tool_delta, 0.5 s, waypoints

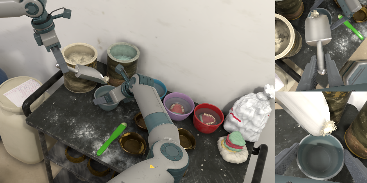R -31 900 872, -45 74 49, 74 0 68, 110. L -194 733 837, 29 96 -1, 37 -12 -92, 21. Camera 961, 7 70 71, 99 -10 0

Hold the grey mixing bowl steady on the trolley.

R500501500499500500494 L503517531472491474479
